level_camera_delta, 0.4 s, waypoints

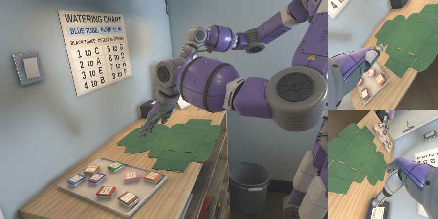R 45 215 1077, -24 90 35, -60 15 -78, 96, tips 15 -12 123, 21 106 124, 4 106 125, -13 107 122. L -19 304 665, 14 98 -15, 67 -21 -71, 29, tips 55 -104 74, 27 -143 97, 4 -153 102, -17 -145 97. Base. Camera 1241, -3 30 95, 99 11 0

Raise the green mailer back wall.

R514514496444568477500t500500500i500500500m500500500r500500500 L500499500501500500501t499500500i500499499m500500500r500500501 B500500500
